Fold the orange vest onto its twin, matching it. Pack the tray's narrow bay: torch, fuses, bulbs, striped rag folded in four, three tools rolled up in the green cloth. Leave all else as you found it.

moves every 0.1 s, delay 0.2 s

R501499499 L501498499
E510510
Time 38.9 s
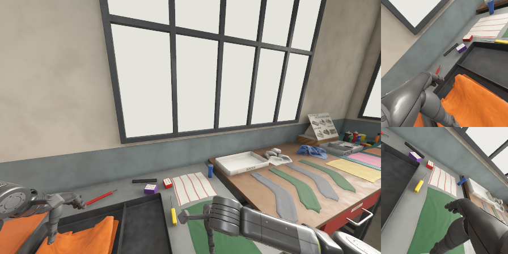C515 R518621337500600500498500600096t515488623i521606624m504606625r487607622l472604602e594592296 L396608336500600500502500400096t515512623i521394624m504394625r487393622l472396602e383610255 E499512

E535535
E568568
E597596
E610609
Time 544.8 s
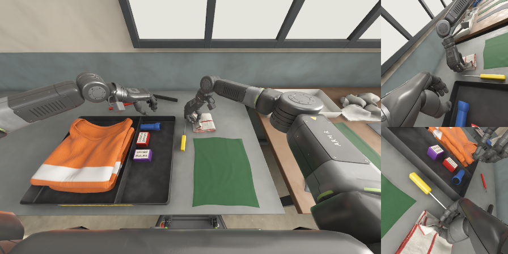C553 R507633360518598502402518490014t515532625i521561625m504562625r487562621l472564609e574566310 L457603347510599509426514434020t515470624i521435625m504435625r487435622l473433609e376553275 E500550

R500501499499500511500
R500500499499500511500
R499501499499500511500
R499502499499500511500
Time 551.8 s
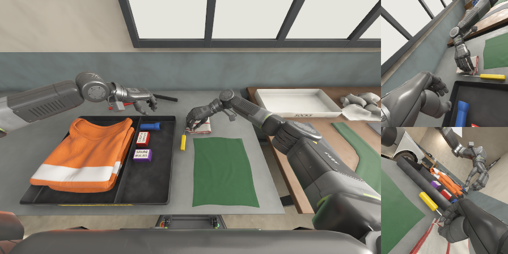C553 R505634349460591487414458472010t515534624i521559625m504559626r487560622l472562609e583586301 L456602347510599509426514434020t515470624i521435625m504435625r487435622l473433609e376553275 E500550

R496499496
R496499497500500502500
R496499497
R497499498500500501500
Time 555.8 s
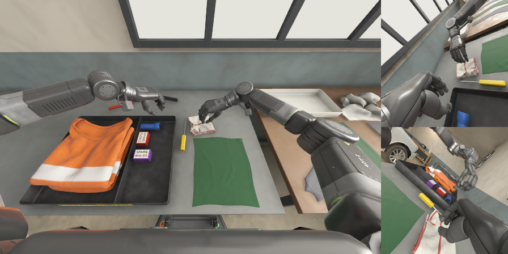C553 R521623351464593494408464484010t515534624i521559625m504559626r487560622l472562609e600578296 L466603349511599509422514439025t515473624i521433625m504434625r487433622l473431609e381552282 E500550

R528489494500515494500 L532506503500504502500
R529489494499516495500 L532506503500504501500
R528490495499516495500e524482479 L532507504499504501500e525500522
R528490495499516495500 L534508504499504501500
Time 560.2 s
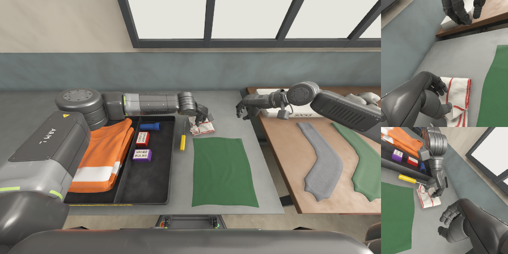C553 R560609346489599509419486557010t515534624i521559625m504559626r487560622l472562609e631559266 L514633355498600497441497419025t515473624i521433625m504434625r487433622l473431609e428564311 E500550

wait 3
L499501499
L500504499
L500505498
L500505498
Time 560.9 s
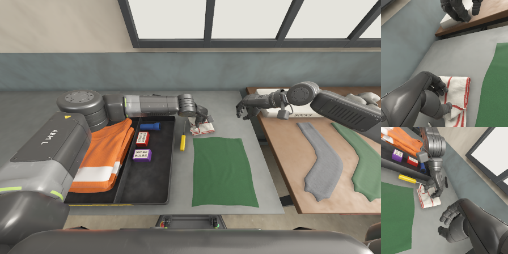C553 R560609346489599509419486557010t515534624i521559625m504559626r487560622l472562609e631559266 L514634355498600497441497419025t515473624i521433625m504434625r487433622l473431609e428565311 E500550

hold
hold
hold
hold
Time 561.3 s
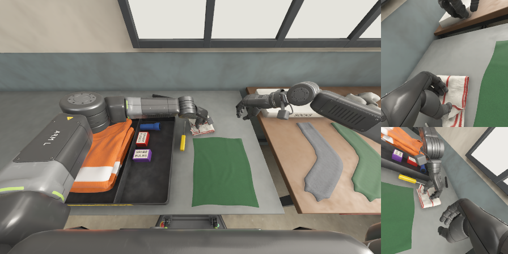C553 R560609346489599509419486557010t515534624i521559625m504559626r487560622l472562609e631559266 L514636354498600497441497419025t515473624i521433625m504434625r487433622l473431609e428566311 E500550

L499499499
hold
L499500499
hold
L499500499
L499500499
L499501499
hold
L499500499
Lt501499500
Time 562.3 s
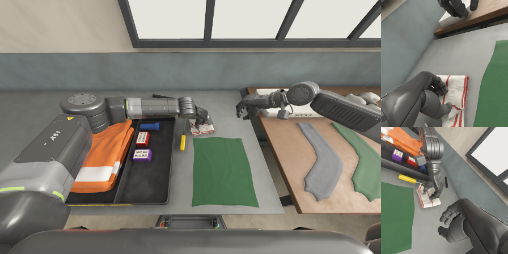C553 R560609346489599509419486557010t515534624i521559625m504559626r487560622l472562609e631559266 L514636354498600498441497419024t515473624i521434625m504434625r487433622l473431609e428566311 E500550

Li500500501
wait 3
Lt501502500i500498500m500498500r500498500l500498500
L498500498501500499500t500503500i500497500
Lt500503500
L498499497502499499500i500497500
L498499498502500499500t500502500
L498500498502500499500
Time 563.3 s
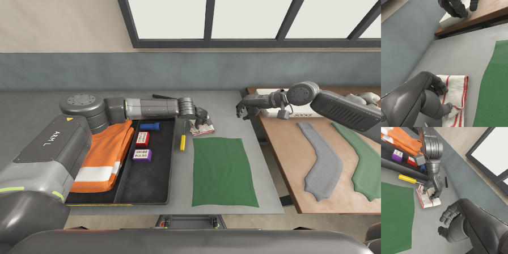C553 R560609346489599509419486557010t515534624i521559625m504559626r487560622l472562609e631559267 L514636354499600499441498419028t515474624i521432626m504432625r487431622l473429609e427567310 E500550

Lt500502500
hold
Li500501500
hold
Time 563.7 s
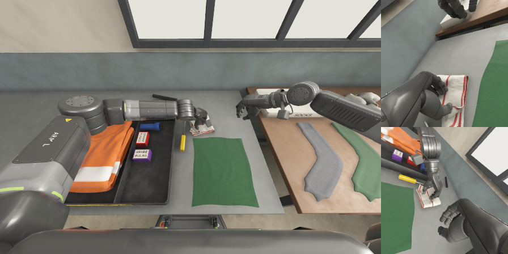C553 R560609346489599509419486557010t515534624i521559625m504559626r487560622l472562609e631559266 L514636354500600501441501419029t515475624i521431625m504432625r487431622l472429609e426567310 E500550

hold
Lt500502501
Lt500509501i500493500m500493500r500493500l500493500
L498499498t500516500i500486499m500488500r500488500l500489500
L497499496t500523499i500478499m500484500r500486500l500484500
L497500496t500528498i500480499m500483500r500484500l500484498
L497500496500500499500t500525497i500484499m500487500r500486500l500488497
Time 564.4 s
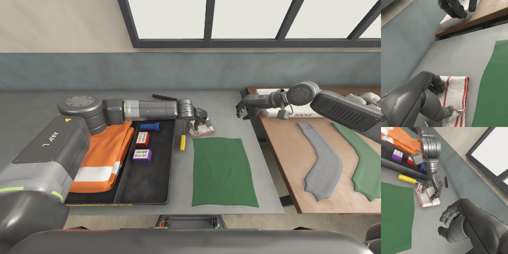C553 R561609346489599509419486557010t515534624i521559625m504559626r487560622l472562609e631559267 L514636353500600501441500419047t515484624i521421625m504423625r487422622l472420610e426567310 E500550

L497499497t500517497i500492500m500492500l500494498
L497499497m500495500
L498499497t500496501i500502501m500497500
L498499496t500486504i500507501m500502500r500504500l500503501
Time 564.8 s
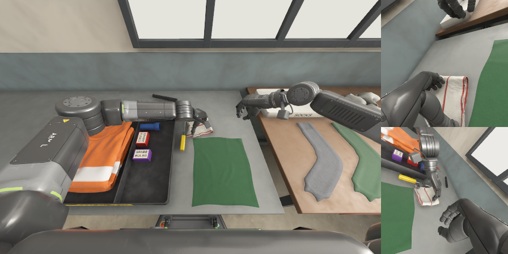C553 R560609346489599509419486557010t515534624i521559625m504559626r487560622l472562609e631559267 L513636352501600500441501419093t515513621i521402625m504407625r487406622l472405607e424568309 E500550

L497499496t500475504i500512501m500506500r500506500l500505502
L497500496t501468502i500515501m500509500
L497500497t501473499i500512500m500508499r500504500l500504501
L497500497t501487498m500506499r500505500l501506500
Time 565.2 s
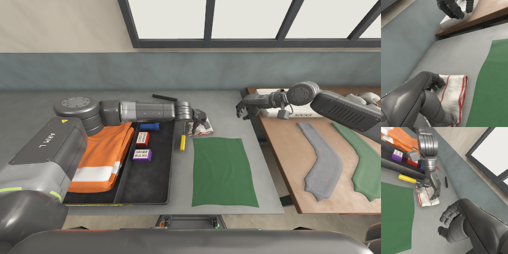C553 R560609346489599509419486557010t515534624i521559625m504559626r487560622l472562609e631559266 L512636351501600501441501419062t515490626i521415626m504412625r487411622l472409609e423568309 E500550

L497501497t500493497i500510498m500512499r500510500l500510500
L497500496t500499499i500508499m500511500r500514500l500513500
L497499496t500501500r500513500l500511500
L497499496m500504500r500510500l500509500
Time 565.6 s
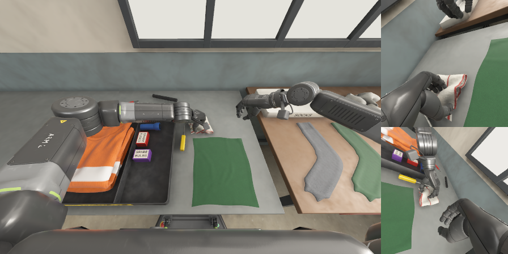C553 R561609346489599508419486557010t515534624i521559625m504559626r487560622l472562609e631559266 L511637350501600500441501419034t516475623i521427625m504424624r487422622l472421609e422568309 E500550

L497499496t499503500m500503500r500506500l500506500
Lt499502500r500504500
Lt499502501m500502501
L499500499l500501500
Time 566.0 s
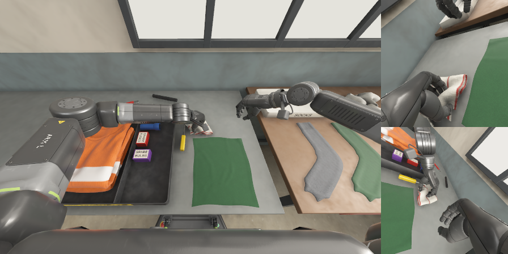C553 R560609346489599509419486557010t515534624i521559625m504559626r487560622l472562609e631559266 L510637349501600501441501419034t515478623i521429625m504429624r487433622l472431609e421568308 E500550

Lr500501500l500501500
Li500501501m500502500r500502500l500502500
hold
Li500502500l500502500
Lt500499500m500502500r500502500l500502500
Li500502500
Li500501500
Lt500502500i500498500m500498500r500496500l500497501
L499499499t500509501i500489501m500489501r500487501l500487502
Lt500516500i500482500m500481500r500482501l500478500
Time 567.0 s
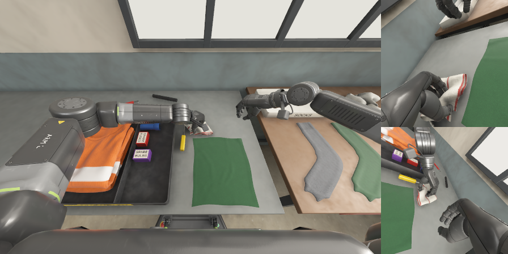C553 R561609346489599509419486557010t515534624i521559625m504559626r487560622l472562609e631559267 L510637349501600501441501419031t515478624i521431625m504432625r487437622l472435609e421568308 E500550

Lt500515500i500483500m500482500r500480499l500481498
Lt500512499i500487499m500486499r500487499l501489497
L499499500t500508499i500495499m500491499r500492499l501495498
Lt500506499i500499500
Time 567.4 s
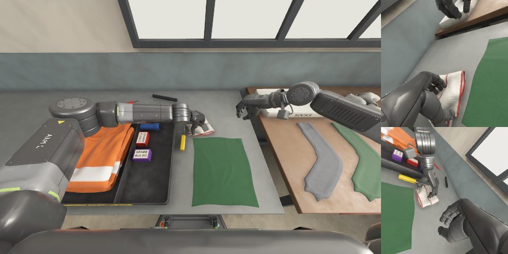C553 R561609346489599509419486557010t515534624i521559625m504559626r487560622l472562609e631559267 L510636349501600501441501419062t515491625i521415626m504415625r487418623l472413610e421568308 E500550

Li500501500
Lt501500500
Lt501491501i500504501m500502501r500504500l499501500
L499499499t501483501i500508501m500505501
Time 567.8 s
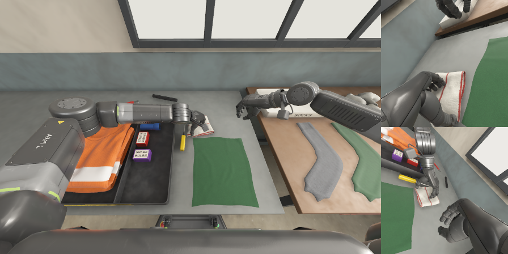C553 R561609346489599509419486557010t515534624i521559625m504559626r487560622l472562609e631559266 L510637349501600500441501419077t515500624i521410625m504406625r487410622l473411609e421568308 E500550

Lt501478499i500511500m500507500
Lt500485499m500506500r500503500l499499499
L499500499i500507499m500507500r500507500l499504499
Li500506500m500507500r500510500l499507498
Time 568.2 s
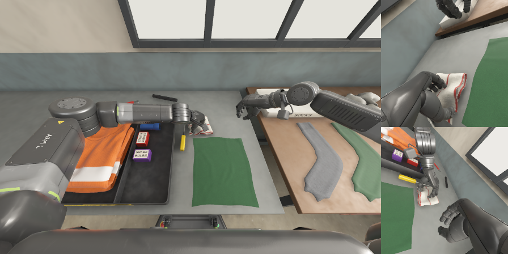C553 R561609346489599509419486557010t515534624i521559625m504559626r487560622l472562609e631559266 L510636349501600501441501419050t516481624i521419626m504412625r487414622l473416611e421568308 E500550

Lt499501500i500504500m500506500r500509500l500507498
Li500503500m500505500r500507500l500504499
Lr500505500l500503500
Ll500503500
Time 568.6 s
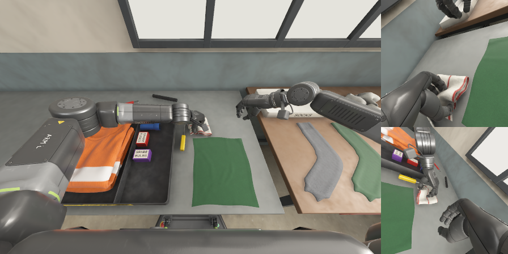C553 R561609346489599509419486557010t515534624i521559625m504559626r487560622l472562609e631559266 L510637349501600501441501419040t515478624i521426625m504420625r487426622l473424609e421568308 E500550

Lm500502500r500502500
Lt500501500
Lr500501500l500501500
hold
hold
hold
L499499499
L499498499
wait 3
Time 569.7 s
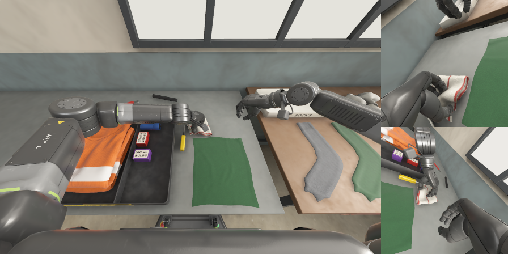C553 R561609346489599509419486557010t515534624i521559625m504559626r487560622l472562609e631559266 L510636349501600501441501419039t515479624i521427625m504423625r487430622l472428609e421568308 E500550

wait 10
Lt500502501i500499500m500499500r500499500l500499500
Lt500506501i500495500m500496500r500493500l500495501
Lt500510500i500490500m500493500r500487500l500488501
Lt500510500i500490500m500493500r500487500l500487500
Li500493500
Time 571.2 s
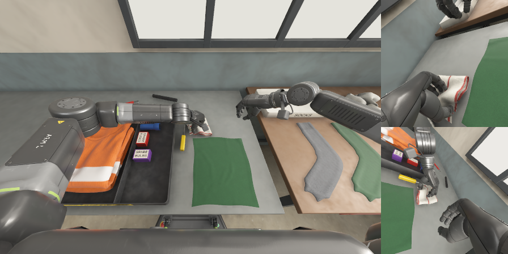C553 R561609346489599509419486557010t515534624i521559625m504559626r487560622l472562609e631559266 L510636349501600501441501419043t515482625i521425625m504422625r487428622l472426609e421568308 E500550

Lr500496500l500496499
hold
hold
hold
hold
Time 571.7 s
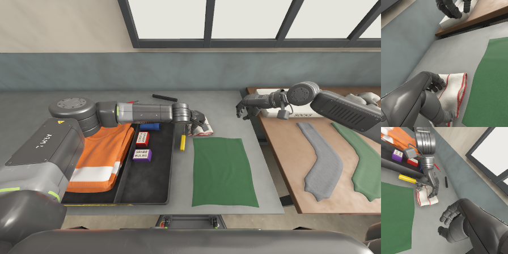C553 R561609346489599509419486557010t515534624i521559625m504559626r487560622l472562609e631559266 L510636349501600501441501419062t515492624i521415625m504415625r487414622l472412609e421568308 E500550

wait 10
Lt500505500i500495500m500495500r500495500l500496499
hold
Lr500497500
hold
hold
hold
hold
hold
L501499500
L504500500
L508500501
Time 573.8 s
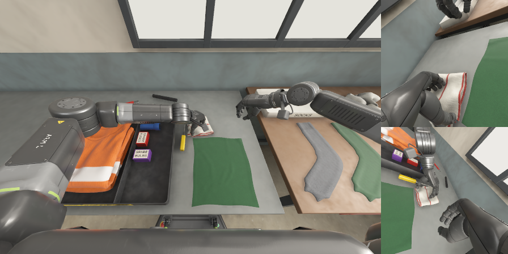C553 R561609346489599509419486557010t515534624i521559625m504559626r487560622l472562609e631559266 L510636349501600501441501419071t515496625i521410625m504410625r487410622l472408608e421568308 E500550

L510499501
L510499502
L510499503
L511499502
